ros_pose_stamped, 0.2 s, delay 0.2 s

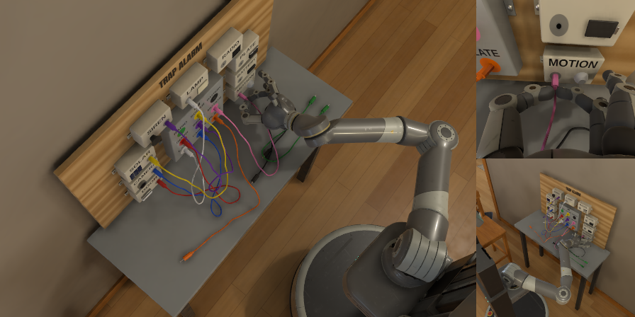R 754 -30 70, 92 11 -39, 12 -99 0, 1, tips 0 -14 157, 30 95 176, 0 10 160, -30 98 176. Base. Camera 234 574 1490, 26 -28 -92, -70 -71 3
pose: {position: {x: 0.7544, y: -0.0298, z: 0.0702}, orientation: {x: -0.831, y: -0.050, z: -0.553, w: 0.031}}
gripper: {position: 0.0005}
thumb: {thumb_x: 0.0000, thumb_y: -0.0139, thumb_z: 0.1573}
index: {index_x: 0.0303, index_y: 0.0949, index_z: 0.1760}
middle: {middle_x: 0.0000, middle_y: 0.0099, middle_z: 0.1601}
ring: {ring_x: -0.0303, ring_y: 0.0979, ring_z: 0.1755}
base: {forward: 0.0000, left: 0.0000, turn_left: 0.000}

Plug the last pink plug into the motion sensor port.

pose: {position: {x: 0.7543, y: -0.0299, z: 0.0678}, orientation: {x: -0.832, y: -0.051, z: -0.552, w: 0.031}}
gripper: {position: 0.0152}
thumb: {thumb_x: 0.0000, thumb_y: -0.0220, thumb_z: 0.1574}
index: {index_x: 0.0303, index_y: 0.1182, index_z: 0.1622}
middle: {middle_x: 0.0000, middle_y: 0.0198, middle_z: 0.1601}
ring: {ring_x: -0.0303, ring_y: 0.1206, ring_z: 0.1612}
